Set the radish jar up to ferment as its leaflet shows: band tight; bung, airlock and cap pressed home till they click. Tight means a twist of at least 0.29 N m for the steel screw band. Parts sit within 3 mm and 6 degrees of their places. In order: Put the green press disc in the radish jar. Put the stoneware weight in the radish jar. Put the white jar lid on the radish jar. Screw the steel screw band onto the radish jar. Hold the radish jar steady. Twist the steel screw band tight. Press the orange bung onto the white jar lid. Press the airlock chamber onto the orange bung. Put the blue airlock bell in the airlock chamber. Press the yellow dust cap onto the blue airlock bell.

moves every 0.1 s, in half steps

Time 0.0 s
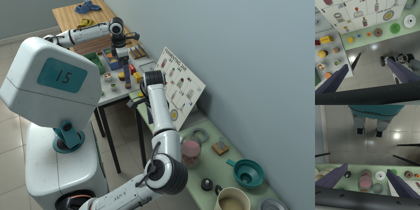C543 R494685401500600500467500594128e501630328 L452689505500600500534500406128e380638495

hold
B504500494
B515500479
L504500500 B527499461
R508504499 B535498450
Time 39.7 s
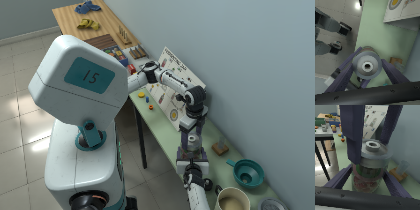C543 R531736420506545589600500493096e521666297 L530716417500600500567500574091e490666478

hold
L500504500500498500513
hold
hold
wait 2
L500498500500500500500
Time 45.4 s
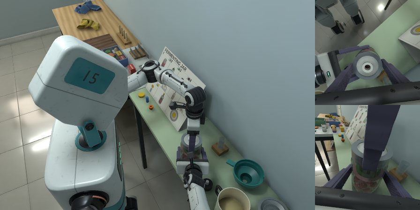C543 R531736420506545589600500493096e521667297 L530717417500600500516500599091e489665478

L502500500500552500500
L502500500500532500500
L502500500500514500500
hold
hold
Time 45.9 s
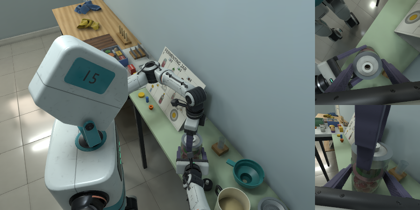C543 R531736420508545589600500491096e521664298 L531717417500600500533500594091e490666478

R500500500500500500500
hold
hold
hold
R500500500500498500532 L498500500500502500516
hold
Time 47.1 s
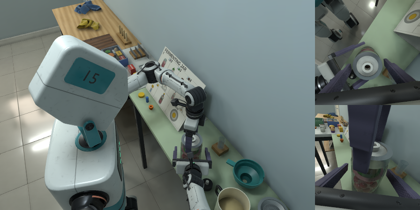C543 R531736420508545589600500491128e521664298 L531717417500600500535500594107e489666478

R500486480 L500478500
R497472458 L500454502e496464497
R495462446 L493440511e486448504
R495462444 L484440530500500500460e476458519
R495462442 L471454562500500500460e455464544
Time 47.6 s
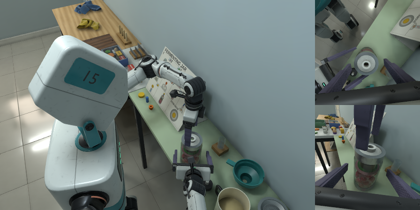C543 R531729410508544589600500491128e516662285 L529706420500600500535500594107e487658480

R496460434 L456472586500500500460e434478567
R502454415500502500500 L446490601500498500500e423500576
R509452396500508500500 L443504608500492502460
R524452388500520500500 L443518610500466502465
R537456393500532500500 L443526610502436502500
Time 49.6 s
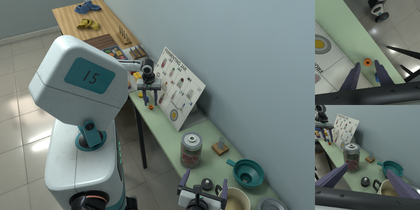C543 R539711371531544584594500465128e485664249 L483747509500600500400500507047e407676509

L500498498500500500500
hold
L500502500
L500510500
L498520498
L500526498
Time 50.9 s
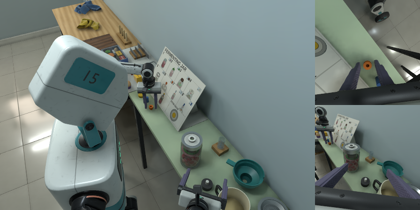C543 R539711371531544584594500465128e485664249 L482753508500600500400500507047e408676510

hold
hold
L500500500500500500473
hold
hold
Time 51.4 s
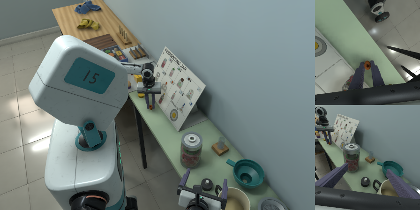C543 R539711371531544584594500465128e485664249 L482753508500600500400500507019e408676510

hold
hold
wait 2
L501474496
L506448487
L520432463
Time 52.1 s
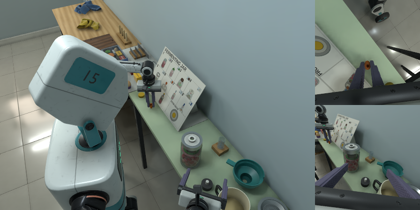C543 R539710371531544584594500465128e485664249 L483747507501600500400501507018e408676510

L533426438
L542428418
L547432408
L550436403
Re500502500 L550440403e597472498
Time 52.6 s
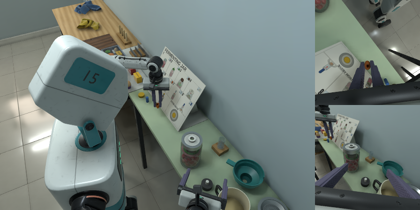C543 R539711371531544584594500465128e485664249 L495728485500600501400500507018e426674512

L550444401
L552444401
L552448399
L552448399e604460461
L552450397e599456451
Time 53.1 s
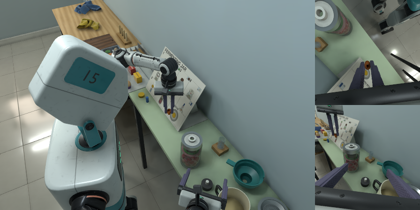C543 R540711371531544584594500465128e485664249 L509713458500600500400500507018e454664506

L554454397e596458442
L555460394e592460432
L555466394e587464425
L555478394e579472420
L554492399e571482419
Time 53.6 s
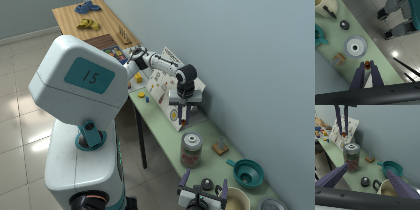C543 R539711371531544584594500465128e485664249 L524703429499600500400499507018e479654486

L543510422e551494437
L528524450
L513520478
hold
hold
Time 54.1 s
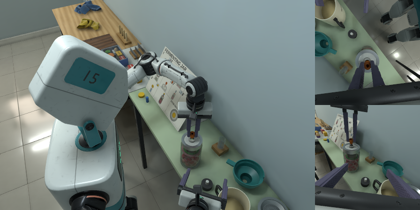C543 R539711371531544584594500465128e485664249 L530706417500600500400500507021e487653476

hold
L500502500
L500506500
L500510502
L500510502
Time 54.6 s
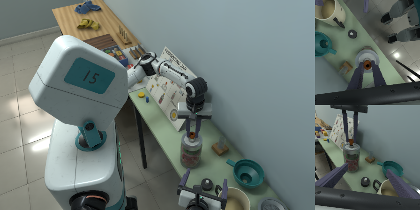C543 R539710371531544584594500465128e485664249 L531707417500600500400500507025e487654477

L500510500
L500512500
L500512500
L500514500
L500516502
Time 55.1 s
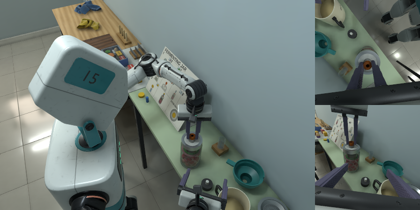C543 R539711371531544584594500465128e485664249 L531710417501600500400501507026e487656477

L500512502
L500512502
L500516502
L500520502
L498526502
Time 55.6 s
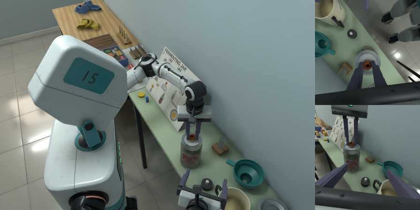C543 R539710371531544584594500465128e485664249 L531711417501600500400501507026e488656478

L498528502
hold
L498526502500500504500
hold
hold
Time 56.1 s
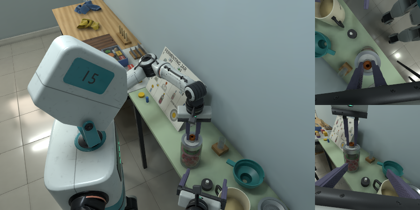C543 R539710371531544584594500465128e485664249 L531711417501600499400501507026e488657478

L500512502
L500500502
L498496502
hold
hold
hold
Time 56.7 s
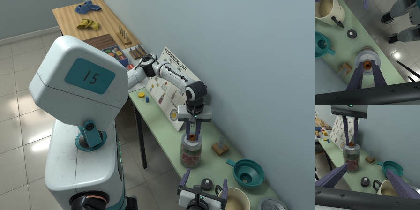C543 R539710371531544584594500465128e485664249 L531711417500600499400500507026e488657478

L500500500500500500500
hold
hold
hold
L500500500500500500516
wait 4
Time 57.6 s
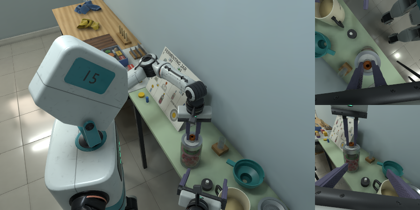C543 R539710371531544584594500465128e485664249 L531711417501600499400501507026e488657478

hold
hold
hold
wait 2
L500476502500500502500
L508452503500496502500
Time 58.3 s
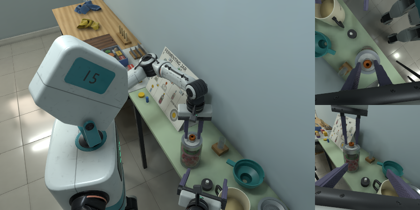C543 R539711371531544584594500465128e485664249 L531707417500600499400500507042e488656477

L531450510496480500500
L555466519494460499512
L584490530490438499500
L603518538490426497500e512508484
L604552542489420493500e513522492
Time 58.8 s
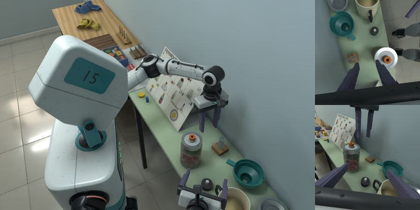C543 R539711371531544584594500465128e485664249 L551704424503600492409499458054e490654473

L596576541489418491500e512538501
L581594536491424491500e509544505
L568598530495436491500
L547588520497462492500
L526568513
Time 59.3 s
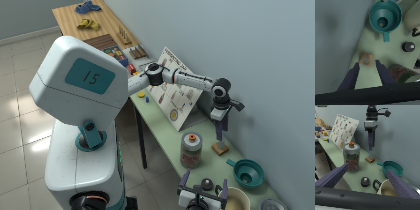C543 R539710371531544584594500465128e485664249 L569728432513599490444499417054e493665473

L511538507
hold
hold
L500500500
L502504500
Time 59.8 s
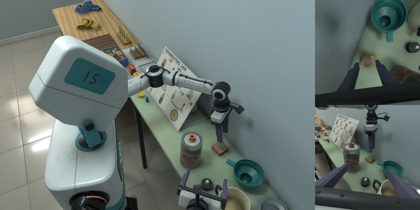C543 R539710371531544584594500465128e485664249 L570731433514598490444500417054e493668473

L502516498
L501528496
L501534496
L504536498
L504534498
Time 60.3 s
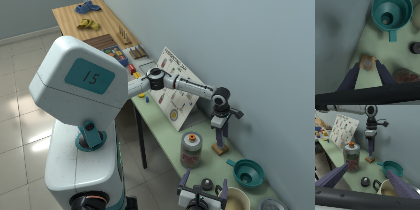C543 R539711371531544584594500465128e485664249 L570739432514599490444500417054e494671472

L502530498
L502518500
L500506500
hold
L500500500500500500460
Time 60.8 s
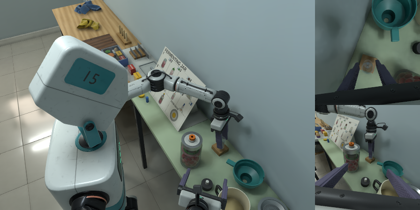C543 R539710371531544584594500465128e485664249 L571742432514598490444500417054e494674472

L500500500500500500460
L500500500500500500460
L500500500500500500460
L500500500500500500490
L500500500500500500490
L498500500500500500490
hold
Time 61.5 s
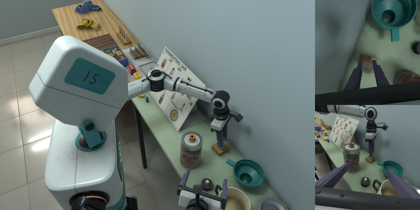C543 R539711371531544584594500465128e485664249 L571742432514598490444500417033e494674472

L500500500
hold
hold
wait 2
L500484500e502484498
L500464500
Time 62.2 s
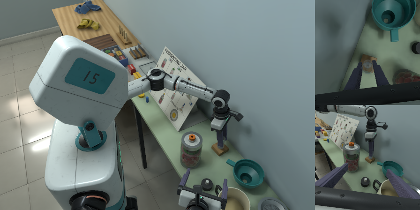C543 R539710371531544584594500465128e485664249 L571740432514598490444500417033e494672472

L500448498
L498438496
L491416495
L481400490
L468394486e486444504
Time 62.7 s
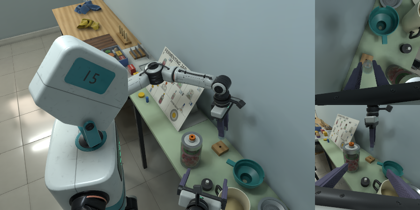C543 R539711371531544584594500465128e485664249 L568718430515598490444500417033e493663472

L455398481
L443404477
L432414474500498502500
L420426470
L411438467e470464522
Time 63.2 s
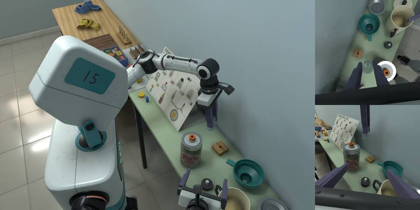C543 R539710371531544584594500465128e485664249 L550694423515598491445501417033e486651476

L407458465e470470522
L409480467e474482521
L433506476e482496518
L458520483
L481518492
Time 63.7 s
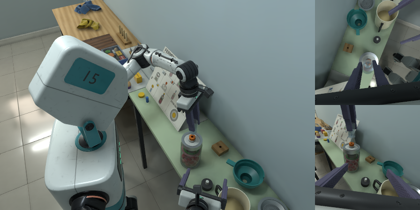C543 R539710371531544584594500465128e485664249 L532693416515599491445501417033e480647481

L494508497
hold
hold
hold
L502504500
L502510500500502500500
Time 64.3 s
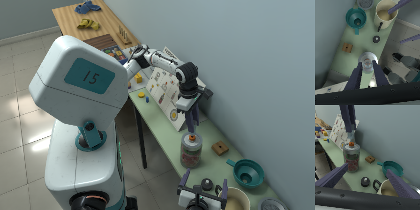C543 R539711371531544584594500465128e485664249 L531694416514599491444500417033e480647482

L502512502
L500512502
L500512500500500498500
L500512500
L500512500
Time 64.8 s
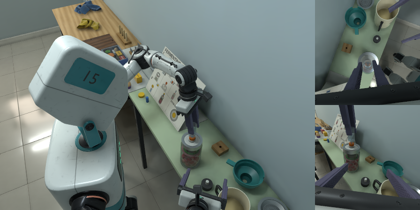C543 R539710371531544584594500465128e485664249 L532697416515598490444501417033e480649483

L500512500
L500510500
L500510500
L500512500
L500512500
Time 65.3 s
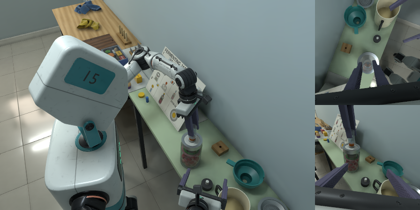C543 R539711371531544584594500465128e485664249 L532700416515598490444501417033e481651483

L500512500
L500514500
L500520500
hold
L500520500
hold
